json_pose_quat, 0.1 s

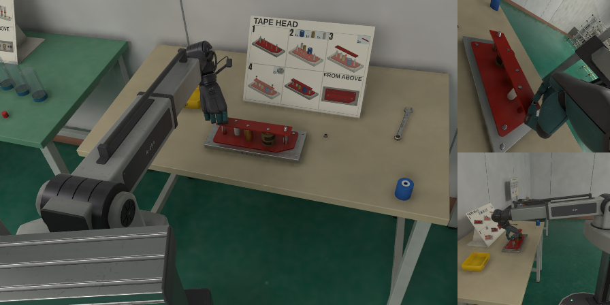R 602 -237 80, 4 -2 -100, -96 -26 -4, 0, tips 18 35 103, 20 57 103, 6 35 84, -9 31 76, -18 32 68. Base. Camera -508 -346 1058, 70 6 -71, -1 -100 -10
{"arm": {"position": [0.602, -0.237, 0.080], "rotation": [0.007, -0.795, 0.607, -0.023], "gripper": 0.000, "thumb": [0.018, 0.035, 0.103], "index": [0.020, 0.057, 0.103], "middle": [0.006, 0.035, 0.084], "ring": [-0.009, 0.031, 0.076], "little": [-0.018, 0.032, 0.068]}, "base": [0.000, 0.000, 0.000]}

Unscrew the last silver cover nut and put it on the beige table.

{"arm": {"position": [0.601, -0.238, 0.079], "rotation": [0.003, -0.876, 0.483, -0.008], "thumb": [0.018, 0.040, 0.102], "index": [0.021, 0.052, 0.101], "middle": [0.006, 0.033, 0.080], "ring": [-0.009, 0.030, 0.072], "little": [-0.017, 0.031, 0.065]}}
